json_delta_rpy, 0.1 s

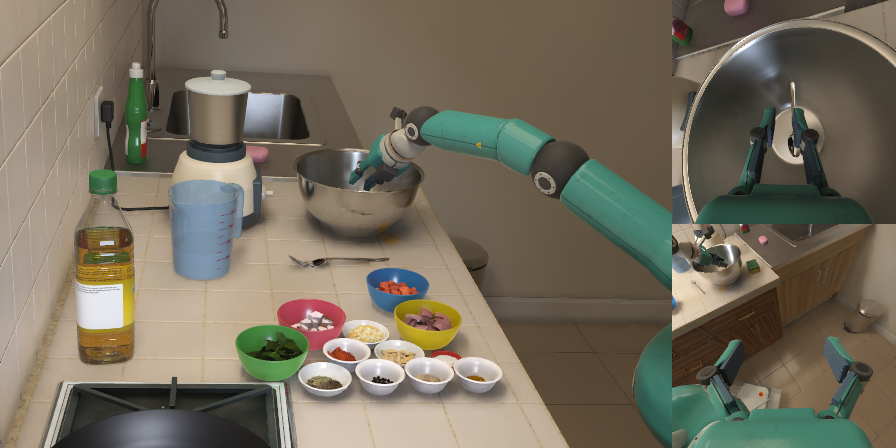R 318 -331 308, 83 19 -52, 21 -98 -3, 96. L 816 115 97, 69 -23 -68, -61 -68 -40, 22. Camera -176 1521 696, 55 -74 -38, -78 -62 8

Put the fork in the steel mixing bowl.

{"left": {"position": {"x": -5.4, "y": 5.3, "z": 8.2}, "rotation": {"roll": 6.6, "pitch": -0.3, "yaw": -6.6}}}
